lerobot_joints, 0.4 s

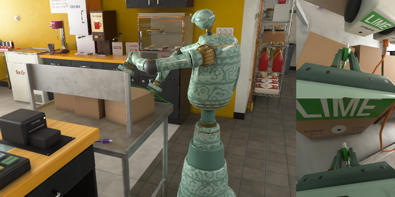R joints 74 39 -114 99 46 -36 -152, 476 -121 67, 43 39 -82, 89 -34 30, 23. L joints 80 18 -79 75 84 -124 -7, 606 179 268, 42 43 -80, 91 -27 32, 23. Torso joints 492. Base. Camera -60 1788 750, 26 -91 -33, -96 -27 -2
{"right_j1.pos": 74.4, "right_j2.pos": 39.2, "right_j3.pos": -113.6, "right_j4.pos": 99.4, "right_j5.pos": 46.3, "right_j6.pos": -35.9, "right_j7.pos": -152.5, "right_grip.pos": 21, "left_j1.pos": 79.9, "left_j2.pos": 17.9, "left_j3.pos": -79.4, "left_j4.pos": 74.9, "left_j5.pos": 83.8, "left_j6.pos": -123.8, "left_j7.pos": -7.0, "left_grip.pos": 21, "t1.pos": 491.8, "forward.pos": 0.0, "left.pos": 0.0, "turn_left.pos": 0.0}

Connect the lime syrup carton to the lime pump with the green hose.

{"right_j1.pos": 74.4, "right_j2.pos": 39.2, "right_j3.pos": -113.6, "right_j4.pos": 99.6, "right_j5.pos": 46.3, "right_j6.pos": -36.1, "right_j7.pos": -152.4, "right_grip.pos": 1, "left_j1.pos": 82.2, "left_j2.pos": 5.4, "left_j3.pos": -78.7, "left_j4.pos": 46.3, "left_j5.pos": 74.2, "left_j6.pos": -110.1, "left_j7.pos": -17.7, "left_grip.pos": 0, "t1.pos": 491.8, "forward.pos": 0.0, "left.pos": 0.2, "turn_left.pos": 0.0}
